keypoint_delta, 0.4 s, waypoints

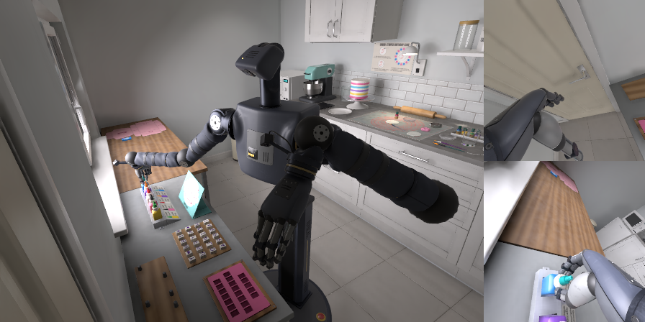R -635 760 1389, 0 100 0, -4 0 100, 23, tips 15 28 124, 24 66 125, 6 65 125, -10 42 56, -22 42 51. L 44 386 424, 0 100 0, 67 0 74, 96, tips 15 12 123, 21 -106 124, 4 -106 125, -13 -107 122, -28 -104 102. Base. Camera 860, -3 44 90, 100 7 0

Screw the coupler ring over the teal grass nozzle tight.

R501500501504500492494500506t500496500i500505500m500505500r501499501l501500500 L500500500 B500500500
